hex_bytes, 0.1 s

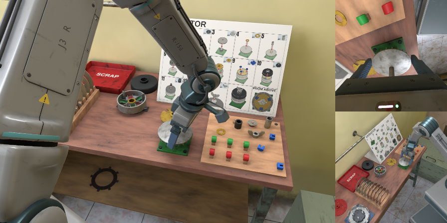R 25 533 539, -22 97 14, -48 1 -88, 101. Camera 578, -1 64 77, 100 2 0

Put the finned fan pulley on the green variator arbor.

800800800800800800000
